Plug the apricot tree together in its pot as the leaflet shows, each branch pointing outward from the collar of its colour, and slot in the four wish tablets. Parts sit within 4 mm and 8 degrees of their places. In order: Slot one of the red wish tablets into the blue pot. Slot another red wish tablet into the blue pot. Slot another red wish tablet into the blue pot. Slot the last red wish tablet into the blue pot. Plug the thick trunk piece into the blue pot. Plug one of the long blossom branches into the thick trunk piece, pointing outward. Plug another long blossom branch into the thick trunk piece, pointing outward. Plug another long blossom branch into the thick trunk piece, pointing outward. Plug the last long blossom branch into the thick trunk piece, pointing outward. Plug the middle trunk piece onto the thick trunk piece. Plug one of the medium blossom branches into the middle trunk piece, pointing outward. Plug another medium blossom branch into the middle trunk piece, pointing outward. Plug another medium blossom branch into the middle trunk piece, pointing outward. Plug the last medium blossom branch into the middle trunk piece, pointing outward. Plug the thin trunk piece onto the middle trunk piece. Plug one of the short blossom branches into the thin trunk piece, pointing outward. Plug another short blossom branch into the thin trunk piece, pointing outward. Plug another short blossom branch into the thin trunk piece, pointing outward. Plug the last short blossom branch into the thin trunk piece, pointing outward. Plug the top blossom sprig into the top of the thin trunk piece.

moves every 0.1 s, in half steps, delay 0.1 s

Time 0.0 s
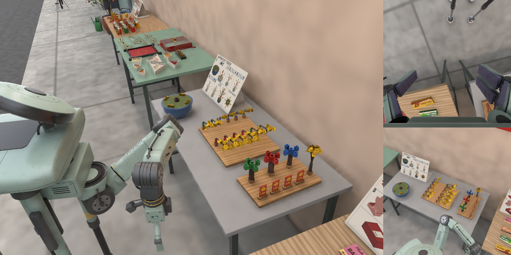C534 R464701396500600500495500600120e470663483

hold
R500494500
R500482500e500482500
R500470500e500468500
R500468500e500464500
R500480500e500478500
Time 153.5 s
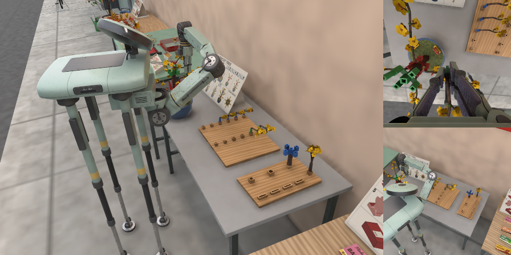C534 R479680674496600495530497405011e519648600

R399476586501592496500e439494608
R406486581501588496500e433486591
R420496573501578496500e434488576
R444506551500556497500e458506557
R468514530501534499500e479512536
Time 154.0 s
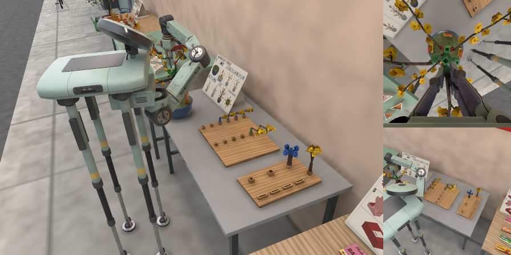C534 R457676693498600497462496408011e503646623

R489514514501516499500
hold
hold
hold
hold
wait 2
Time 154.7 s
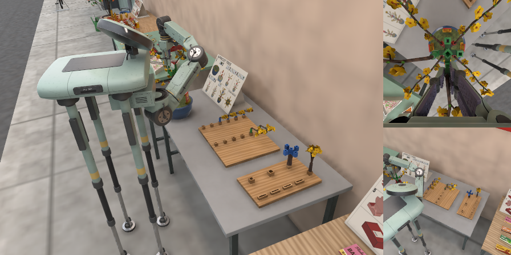C534 R456678695498600497455497411011e503647624

R499504501
R497506500499498499500
R497510500
R499514499
R501520499
R501522499
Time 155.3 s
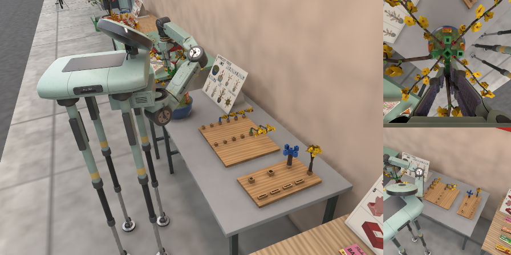C534 R455681695499600497456497410011e503648625

R500524500
R500522500
hold
R500504500
hold
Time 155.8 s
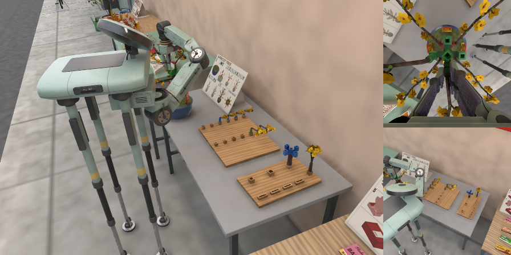C534 R455685694499600497456497410011e504649625

hold
R500504500500500500519
hold
hold
hold
hold
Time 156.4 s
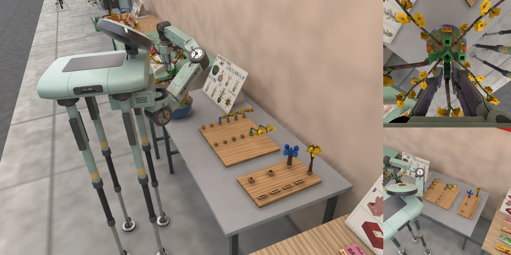C534 R455686694499600497456497410027e504650625

hold
R500494500
R500484500
R501472501
R501464501
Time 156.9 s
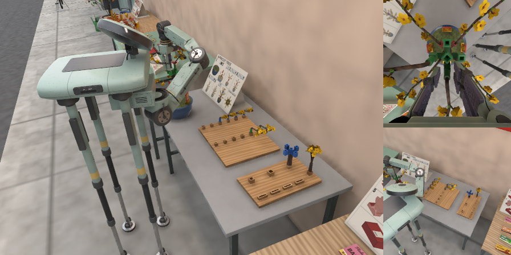C534 R455683694499600497456497410030e504648625

R506464494500496500500
R515472481500486500500
R535486462499470501500
R562504440499452504500e562530454
R586520427499440504500e580548441
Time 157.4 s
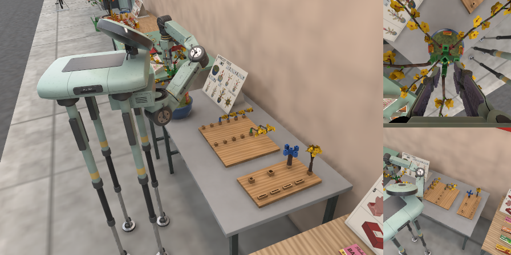C534 R460677689499600496470496405030e509649619

R601532428497436503500
R608542433497438503500
R614548438497442500500e561536412
R614550441497446500500e546512396
R614550441497446500500e536508395
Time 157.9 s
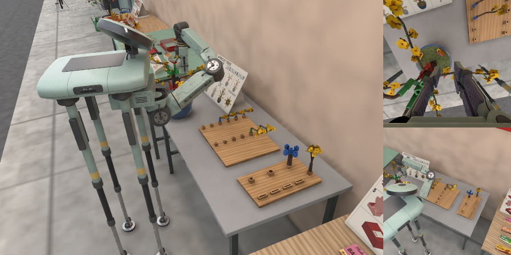C534 R487686672499600495522495403030e526659598

R613552440499446501500e533520398
R610552440501446501500e525516398
R611552435500446500500e517516399
R607550437500450500500e510516407
R607552437500450500500e508522412
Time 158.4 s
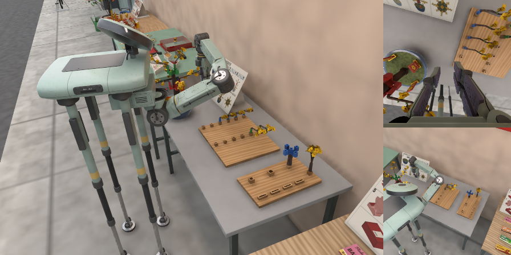C534 R515700656500600495565496424030e532664572

R606554435501448501500e501518414
R603554435501450501500e501530422
R604554434503450500500e495520425
R604556434503450500500e494524429
R605556430501450499500
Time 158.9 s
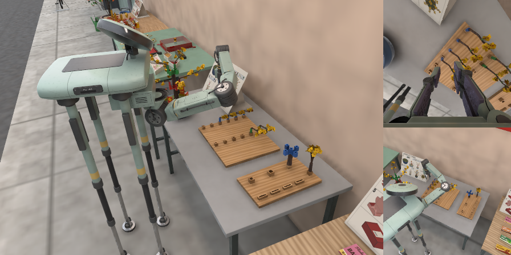C534 R542714639500600497591499459030e532670551

R601558431503450500500
R600558430504450499500
R596558431504450499500
R596560431506448500500
R591562436504450501500
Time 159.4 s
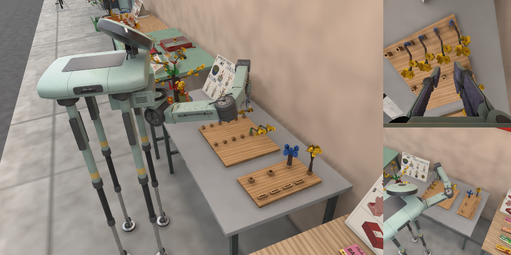C534 R568729621500600500600500503030e531683539

R584564440504454499500
R562554454503464500500
R539544471503478500500
R518528490501490499500
R504512499500496497500
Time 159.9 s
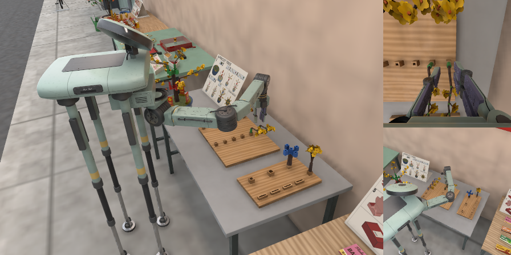C534 R585743609498600504594501533030e531691536

hold
hold
hold
R501500501
hold
hold
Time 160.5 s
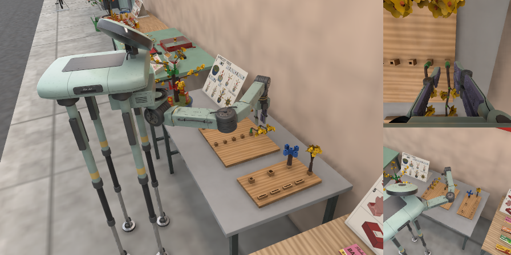C534 R585743609499600504594500534030e530691536

hold
R499510501
R499524501
R500544500
R500554500
R500546500
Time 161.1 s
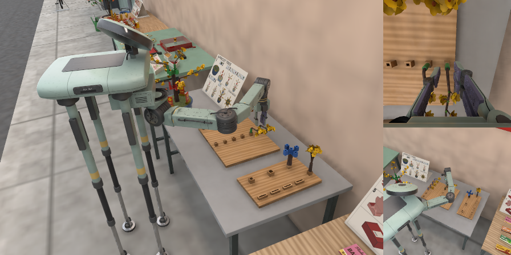C534 R585750609499600504594500534030e531695536

R500530500
R500514500
hold
hold
R500500500500500500470
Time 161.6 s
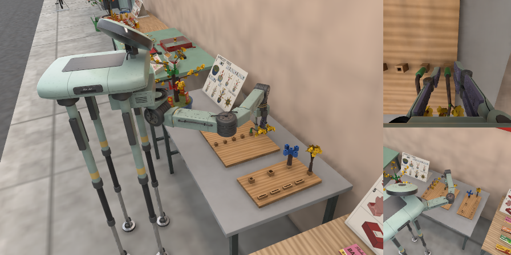C534 R585755609499600504594500534030e530697536

hold
hold
hold
hold
hold
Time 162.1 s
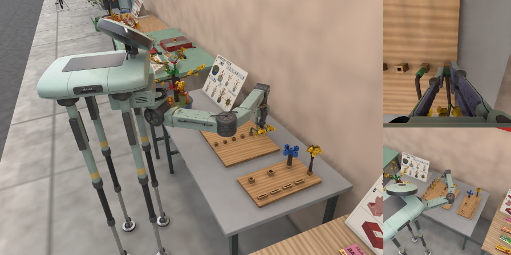C534 R585755609499600504594500534012e530697536

hold
hold
hold
hold
R500490500
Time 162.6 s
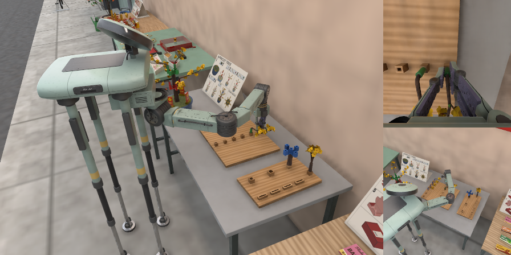C534 R585755609499600504594500534011e530697536

R500478500
R501466499
R499460499
R487450507499496501500
R469440517496492501500
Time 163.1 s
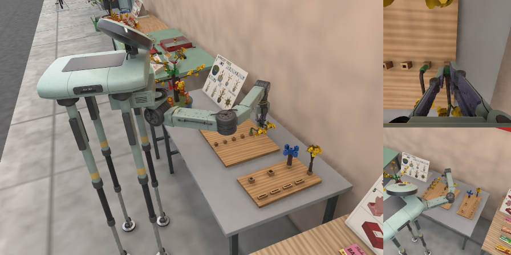C534 R585748609499600504594500534011e530692536

R445428533494488503500
R425420547493484504500
R413418557493482504500e502436527
R407422563492480503500e500428534
R404426566494480503500e502438541
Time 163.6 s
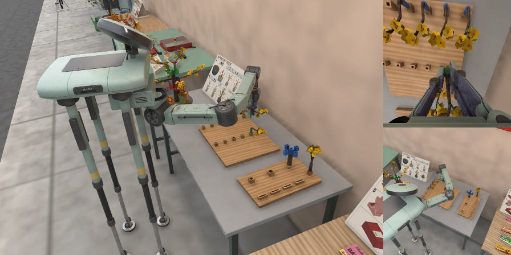C534 R568729620497600498589503546011e531678541

R406430567494480503500
R403436570494480503500
R402438574496480501500
R402442574497480500500
R403444573497480500500
